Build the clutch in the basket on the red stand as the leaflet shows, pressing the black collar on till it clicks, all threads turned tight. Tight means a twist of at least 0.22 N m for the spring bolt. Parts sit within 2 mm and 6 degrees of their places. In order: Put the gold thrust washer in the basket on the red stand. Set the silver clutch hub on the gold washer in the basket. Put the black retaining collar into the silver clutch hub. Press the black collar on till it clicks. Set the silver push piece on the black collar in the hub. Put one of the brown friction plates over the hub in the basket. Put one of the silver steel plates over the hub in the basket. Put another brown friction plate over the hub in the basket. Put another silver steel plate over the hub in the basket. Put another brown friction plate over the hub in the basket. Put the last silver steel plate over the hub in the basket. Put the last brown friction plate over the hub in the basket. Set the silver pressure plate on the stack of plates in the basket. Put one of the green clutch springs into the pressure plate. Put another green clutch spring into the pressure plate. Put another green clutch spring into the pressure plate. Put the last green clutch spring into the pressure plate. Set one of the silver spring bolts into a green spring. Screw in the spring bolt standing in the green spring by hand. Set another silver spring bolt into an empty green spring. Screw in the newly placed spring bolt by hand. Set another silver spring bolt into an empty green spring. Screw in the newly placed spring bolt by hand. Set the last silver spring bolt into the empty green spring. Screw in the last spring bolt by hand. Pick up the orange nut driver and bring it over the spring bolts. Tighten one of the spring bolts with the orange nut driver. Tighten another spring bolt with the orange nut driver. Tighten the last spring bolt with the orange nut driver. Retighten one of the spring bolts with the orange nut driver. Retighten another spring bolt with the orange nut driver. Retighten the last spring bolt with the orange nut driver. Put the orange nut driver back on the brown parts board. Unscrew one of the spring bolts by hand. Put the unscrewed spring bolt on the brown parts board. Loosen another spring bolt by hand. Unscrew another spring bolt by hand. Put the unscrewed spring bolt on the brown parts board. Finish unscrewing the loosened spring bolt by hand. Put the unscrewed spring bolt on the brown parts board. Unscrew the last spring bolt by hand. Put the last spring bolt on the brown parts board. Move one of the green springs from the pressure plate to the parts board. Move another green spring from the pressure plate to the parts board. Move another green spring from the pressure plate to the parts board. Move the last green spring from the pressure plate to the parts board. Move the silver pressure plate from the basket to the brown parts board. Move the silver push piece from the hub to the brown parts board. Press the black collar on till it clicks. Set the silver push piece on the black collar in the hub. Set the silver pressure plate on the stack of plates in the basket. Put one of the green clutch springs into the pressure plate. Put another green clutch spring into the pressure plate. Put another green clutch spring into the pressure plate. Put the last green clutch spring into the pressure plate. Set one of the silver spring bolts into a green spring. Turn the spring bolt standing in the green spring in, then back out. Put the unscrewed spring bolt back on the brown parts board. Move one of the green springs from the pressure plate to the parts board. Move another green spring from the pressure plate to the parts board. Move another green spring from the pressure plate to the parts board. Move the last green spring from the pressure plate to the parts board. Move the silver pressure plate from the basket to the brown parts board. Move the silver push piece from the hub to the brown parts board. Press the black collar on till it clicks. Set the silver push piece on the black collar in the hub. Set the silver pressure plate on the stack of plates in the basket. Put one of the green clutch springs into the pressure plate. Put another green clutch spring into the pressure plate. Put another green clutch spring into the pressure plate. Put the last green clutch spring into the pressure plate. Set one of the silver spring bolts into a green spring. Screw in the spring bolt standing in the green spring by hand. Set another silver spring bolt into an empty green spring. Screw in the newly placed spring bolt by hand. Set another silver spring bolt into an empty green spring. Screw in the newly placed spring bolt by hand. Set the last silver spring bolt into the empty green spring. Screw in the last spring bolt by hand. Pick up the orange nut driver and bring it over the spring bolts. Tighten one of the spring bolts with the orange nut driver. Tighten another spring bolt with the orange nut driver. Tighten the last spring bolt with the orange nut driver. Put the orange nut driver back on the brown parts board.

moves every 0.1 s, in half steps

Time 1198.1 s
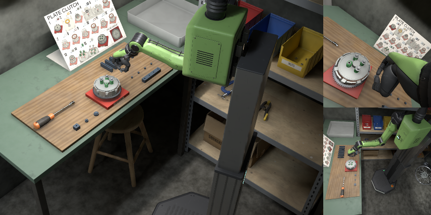C543 R465827667503600496423505563000t518535606i519556608m507545563r490543556e552788629

R430486428496470500500
R438496433496472500500
R455502448498478500500
R472504466498486500500
R487504483
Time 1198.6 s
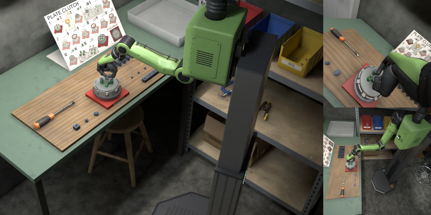C543 R452826652505600495411507545000t518535606i519556608m507545563r490543556e540787620

hold
hold
hold
hold
R498502500502500504500
R498506500503500510500
